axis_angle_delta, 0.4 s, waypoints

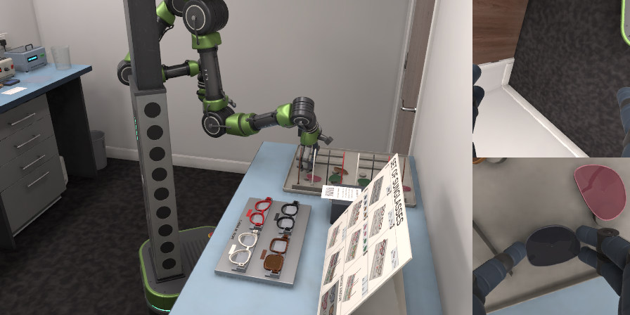R 375 -463 932, 0 0 -100, -80 -60 0, 48, tips 0 -32 145, 12 32 146, -12 33 146. L 235 192 919, 51 -16 -84, -82 20 -53, 126, tips 0 75 145, 12 -74 147, -12 -74 147. Base. Camera -292 -1709 1652, 27 85 -44, 95 -31 -2

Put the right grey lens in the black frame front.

right position: 0.0 0.0 1.1; rotation: -0.78 0.43 0.45 0.7; gripper: 3.3; thumb: 0.0 0.5 -0.1; index: 0.0 -0.3 0.0; middle: 0.0 -0.4 -0.1
left position: 0.0 0.0 0.0; rotation: 0.86 -0.44 0.25 0.1
base: 0.0 0.0 0.0
